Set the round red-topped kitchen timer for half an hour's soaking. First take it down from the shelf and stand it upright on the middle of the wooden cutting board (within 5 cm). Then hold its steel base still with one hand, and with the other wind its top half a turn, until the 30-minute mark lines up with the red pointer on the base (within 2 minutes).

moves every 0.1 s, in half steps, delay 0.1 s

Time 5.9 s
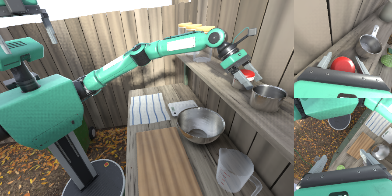C533 R411518352500600500564500577110e334498314 L588569354547565441422499437074e484552435

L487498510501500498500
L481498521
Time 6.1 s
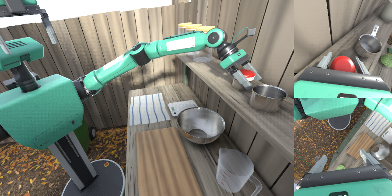C533 R411518352500600500564500577110e334498314 L588569355548565441422500437074e484551437

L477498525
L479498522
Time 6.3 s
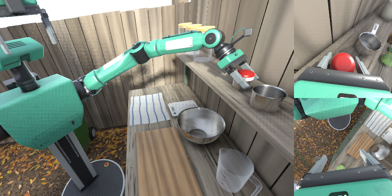C533 R411518352500600500564500577110e334498314 L586569358548565441422500437074e483550443

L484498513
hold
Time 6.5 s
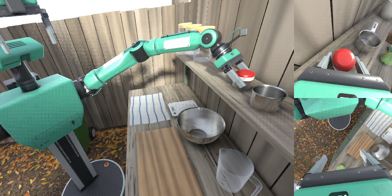C533 R411518352500600500564500577110e334498314 L584569359548565441422500437074e483550446

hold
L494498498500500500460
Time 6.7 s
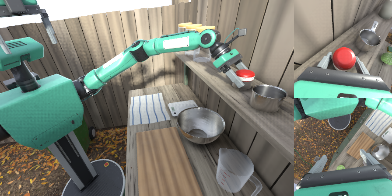C533 R411518352500600500564500577110e334498313 L584569359548565441422500437074e483550446

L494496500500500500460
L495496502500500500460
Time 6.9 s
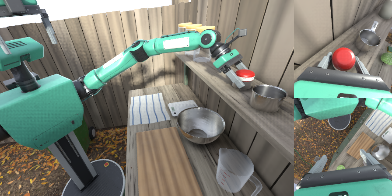C533 R411518352500600500564500577110e334498313 L584569359548565441422500437061e483550446

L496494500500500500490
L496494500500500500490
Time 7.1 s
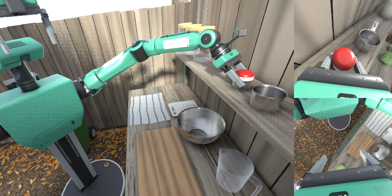C533 R411518352500600500564500577110e334498314 L584569359548565441422500437061e483550446

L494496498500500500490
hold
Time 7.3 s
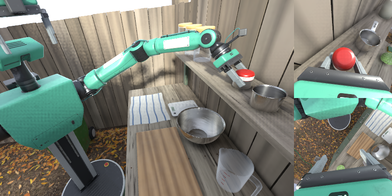C533 R411518352500600500564500577110e334498314 L584569359548566441422500437061e483550446

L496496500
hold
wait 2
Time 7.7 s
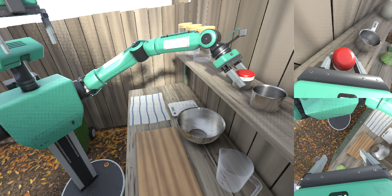C533 R411518352500600500564500577110e334498314 L584569359548566441422500437061e483550445

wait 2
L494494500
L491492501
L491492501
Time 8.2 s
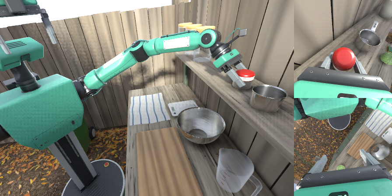C533 R411518352500600500564500577110e334498314 L584569359548566441422500437061e483549446

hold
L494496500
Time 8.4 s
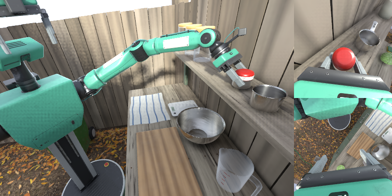C533 R411518352500600500564500577110e334498314 L584569359548565441422500437061e483549446

hold
L496494500500500500508
R498504499502502501500 L496488500
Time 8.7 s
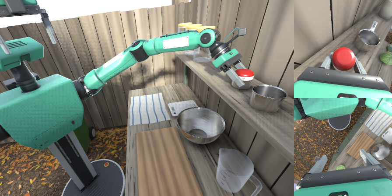C533 R411518352500600500564500577110e334498314 L584569359548566441422500437061e483549446

R503512497501506503500 L494480500
R509528493504510506500 L487464499
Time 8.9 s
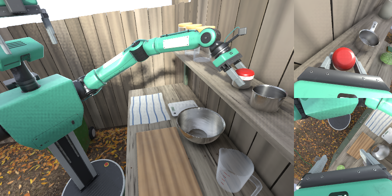C533 R412518352499600501565500576110e335498313 L584568359547566441422500437062e483549445

R516542491508516507500 L478452500
R525558491512524509500e526512482 L451458498
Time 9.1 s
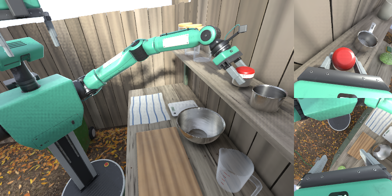C533 R414522351497600503568500573110e337500311 L583564359548566441422500437062e482547445

R533570487513528511497e531516480 L422474497
R542586486516534513500e541522473 L395486500500502500500
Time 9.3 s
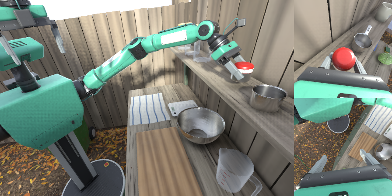C533 R417529350494600508575500566110e339501309 L577560359548566442423500437062e479543451

R549598485521540512500e546530464 L379494497e461462573
R553602484523540511497e546534460 L371500494500502500500
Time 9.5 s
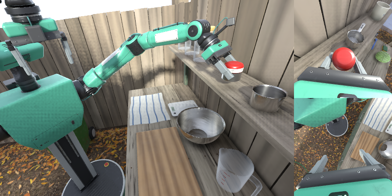C533 R424541348489598517585500552107e343504306 L563560359548565441422500437062e475539460

R555604481526542510500e547538456 L366504492500502500500
R555604481527542508500e545542456 L372520493500504500500
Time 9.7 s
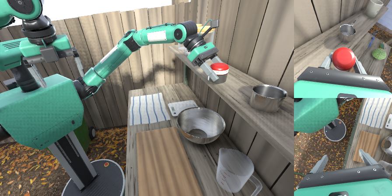C533 R430553346488595528592500539104e348507301 L549560358548565441422500437062e469535467

R557604481527542508497e544544455 L380540494
R560602483526542506500e542548454 L398568497
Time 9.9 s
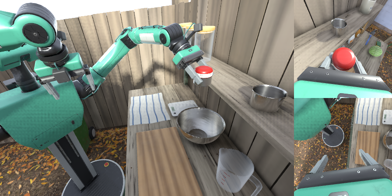C533 R435561345490593536596500528101e352512297 L539563357547565440421500438062e466533472

R562602484527542502500e539552451 L415592497501502503500
R560604485528542500500e535556449 L439612496501504503500
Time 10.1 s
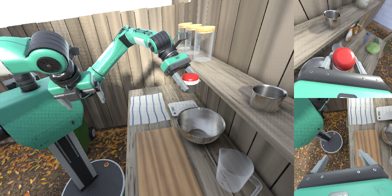C533 R443576343496587549600500508101e356517292 L527575357547565440421500438062e464533475

R560604485527542498497e531558450 L461616495
R558606488527542496500e529562449 L471622497500502500500
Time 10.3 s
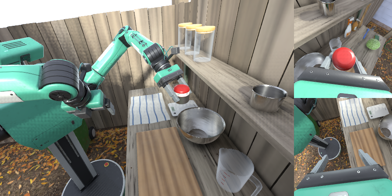C533 R450587341504582558600501493098e360523286 L524587357546566440421500439062e465534475

R555608491526544493500e527566448 L470624499500502500500
R552606494527544491500e525572447 L470622499e536534480
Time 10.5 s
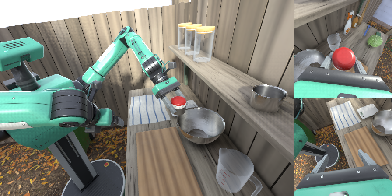C533 R455596341511577563598501481098e362530281 L522597356546565440420500440062e467535473

R550610498526544489497e527582448 L468622498500502500500e548560487
R549610500525542486500e527594448 L466622499500502500500
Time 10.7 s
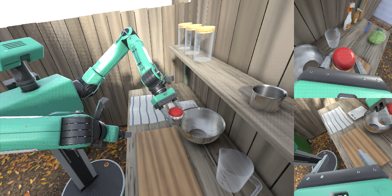C533 R461608340524570567594501465095e365538276 L519611356545566440420500440062e472541472

R547610501524542484497e525606447 L462618498
R543610504524542484500 L458616498501502498500
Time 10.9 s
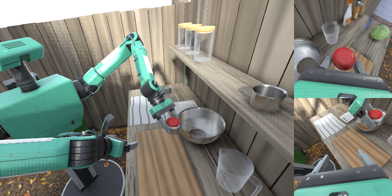C533 R466620340538563568587500452092e368549270 L515624356545566439420500441062e477550472

R538606506523542481500 L454610497
R531598508518540481500 L452602496500502500500e533562472
